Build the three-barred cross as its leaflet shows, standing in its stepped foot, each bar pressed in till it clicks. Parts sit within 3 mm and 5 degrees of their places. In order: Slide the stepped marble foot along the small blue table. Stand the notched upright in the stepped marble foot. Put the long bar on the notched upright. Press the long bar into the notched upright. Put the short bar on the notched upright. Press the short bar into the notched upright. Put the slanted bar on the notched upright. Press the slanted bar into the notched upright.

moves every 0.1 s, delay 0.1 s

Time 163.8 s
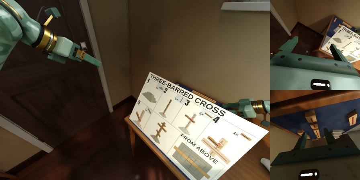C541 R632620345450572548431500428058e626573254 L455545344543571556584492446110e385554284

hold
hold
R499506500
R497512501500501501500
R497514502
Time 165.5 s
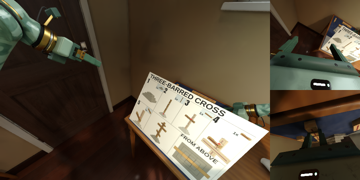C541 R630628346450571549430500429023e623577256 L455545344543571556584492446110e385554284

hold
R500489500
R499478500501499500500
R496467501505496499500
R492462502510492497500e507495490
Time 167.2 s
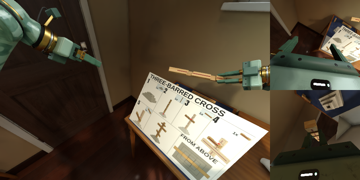C541 R599566351439554558476557421023e630566252 L455545344543571556584492446110e385554284

R466468502510491494500
R467471501509491494500
R471476501508492494500
R476482501507494496500
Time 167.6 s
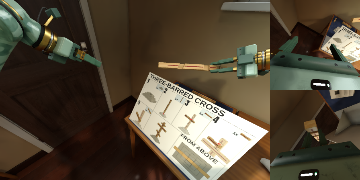C541 R585553352436552557493569428023e628563258 L455545344543571556584492446110e385554284

R486489500504497498500
hold
hold
hold
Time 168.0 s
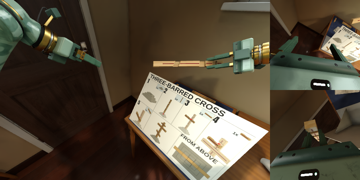C541 R580550352436552557498573432023e627562262 L455545344543571556584492446110e385554284

hold
B501502497
B502507492
B503512486
B504516480
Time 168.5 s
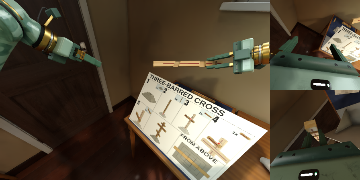C541 R580550352436551557498573432023e626562262 L455545344543571556584493446110e385554284

B505521474
B507526468
B509530463
B510534457
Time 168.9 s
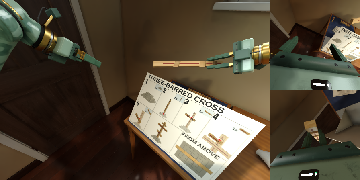C540 R580550352436551557498573432023e626562262 L455545344543571556584493446110e385554284

B511539452
B513543447
B514547442
B515550438
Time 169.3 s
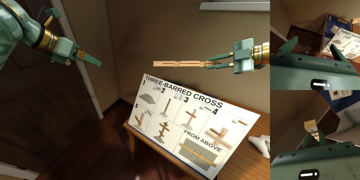C540 R580550352436551557498573432023e626562262 L455545344543571556584493446110e385554285

B517553434
B518556430
B518559427
B519561424
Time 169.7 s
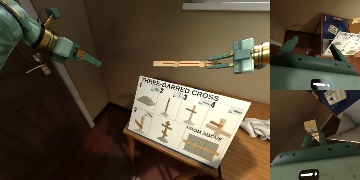C541 R580550352436551557498573432023e626562262 L455545344543571556584493446110e385554284

B521563421
B522565419
B522566418
B522567416
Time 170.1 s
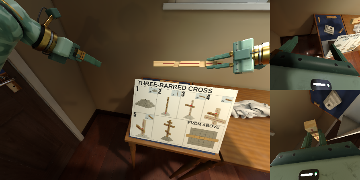C541 R580550352436551557498573432023e627562262 L455545344543571556584492446110e385554284

B522569414
B522568415
B523568414
B523569414
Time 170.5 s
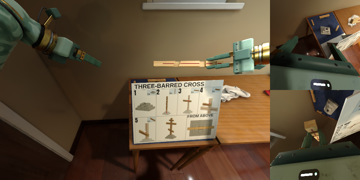C540 R580550352436551557498573432023e627562262 L455545344543571556584492446110e385554285

B522568416
B522567416
B522565418
B521564420
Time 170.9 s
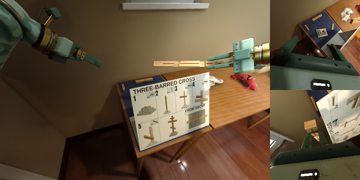C540 R580549352436551557498573432023e627562262 L455545344543571556584492446110e385554285

B520562423
B519561424
B518558427
B518555431
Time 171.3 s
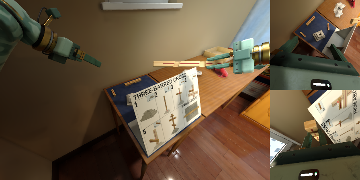C541 R580550352436551557498573432023e627562262 L455545344543571556584492446110e385554284

B516552436
B515549440
B514545444
B512541449
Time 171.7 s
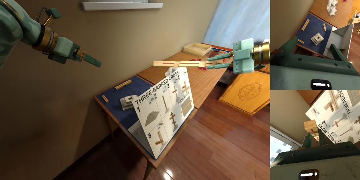C541 R580550352436551557498573432023e627562262 L455545344543571556584492446110e385554284

B511537454
B510533459
B508529464
B506525470
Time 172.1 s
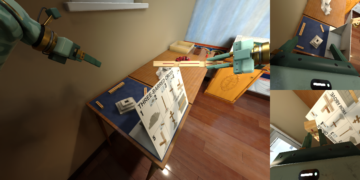C541 R580550352436551557498573432023e627562262 L455545344543571556584492446110e385554284

B505520476
B504515482
B503510488
B502505494
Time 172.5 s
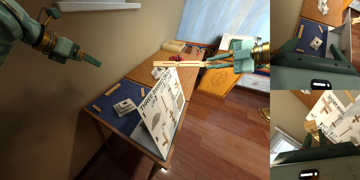C541 R580550352436552557498573432023e627562262 L455545344543571556584492446110e385554284

hold
hold
hold
hold
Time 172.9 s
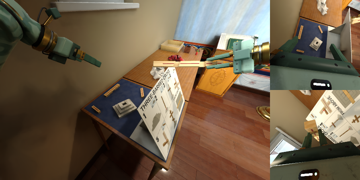C541 R580550352436552557498573432023e627562262 L455545344543571556584492446110e385554284

R486491500503497497500
R471482500507493494500
R460478501510491492500
R455478500511489491500
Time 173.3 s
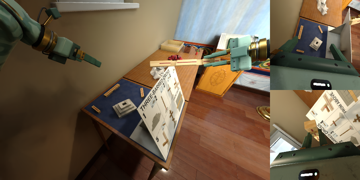C541 R574546352435552556505576435023e625561265 L455545344543571556584493446110e385554284

R454480500510489491500
R454482500510489490500
R455485500511489490500
R455488499511489490500
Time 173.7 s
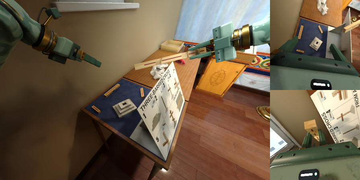C541 R554538352434553553526583450023e619556276 L455545344543571556584493446110e385554284

R456491498510490490500e478491523
R457493499510490489500
R459496499510490489500
R460498499510490489500
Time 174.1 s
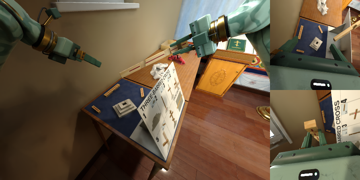C541 R535534352435556552546583469023e610551285 L455545344543571556584492446110e385554284

R462500498509490489500
R464501498509490489500
R466503498510490489500
R467504499510490489500
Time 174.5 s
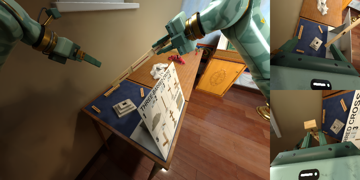C541 R518535352437560550563576488023e601546292 L455545344543571556584492446110e385554284

R468506499509490488500e477492512
R471507499509490488500
R473507499510491488500
R474508499510491488500
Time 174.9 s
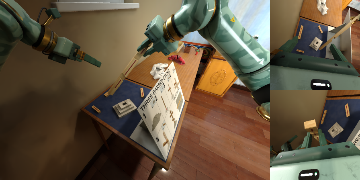C541 R505537352441564550576564509023e592542297 L455546344543571556584492446110e385554284

R476509499510491488500
R478510499509491488500
R480510500509491488500
R481511500509491487500
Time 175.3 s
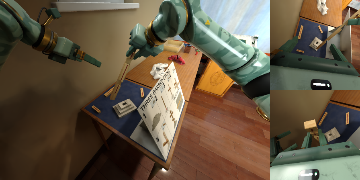C541 R494542352446567552584546529023e584538300 L455545344543571556584492446110e385554284

R483511499510491487500
R485512499510492487500
R487513500509492487500e489487501
R489513501509492487500e491483500
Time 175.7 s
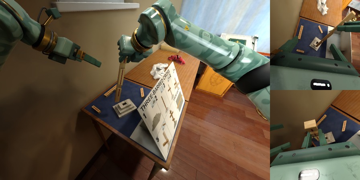C541 R486547352453569555586523545023e577534301 L455545344543571556584492446110e385554284

R492514500508492489500e494484499
R495515499507494490500
R498510499504497494500
R499506499501499498500
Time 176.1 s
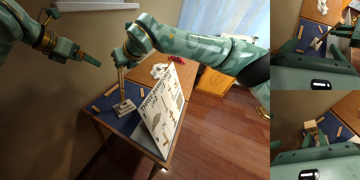C541 R482554352459570559583502556023e574528301 L455546344543571556584492446110e385554284

hold
hold
R500500499
hold
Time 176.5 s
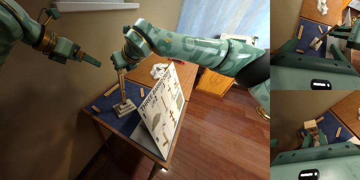C541 R482555352459570559582500557023e574529301 L455546344543571556584492446110e385554284

hold
hold
R502502498500501500500
R503505498
R502507498
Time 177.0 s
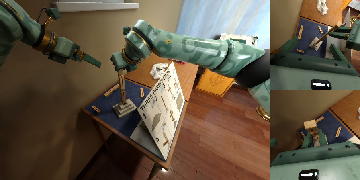C541 R483556352460570559583500556023e574529301 L455546344543571556584492446110e385554284

R501507499e501500500
R500506499e502496499
R500505499e502496499
R500503499
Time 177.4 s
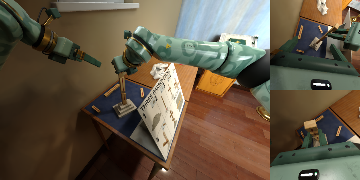C541 R483560352460570559583500556023e575529301 L455545344543571556584492446110e385554284

hold
hold
R500504499
R500509499
R501512500
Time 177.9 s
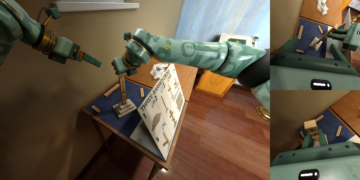C541 R483561352460570559583500556023e575529301 L455545344543571556584492446110e385554284

R501512500
R500510499
R500508499
hold
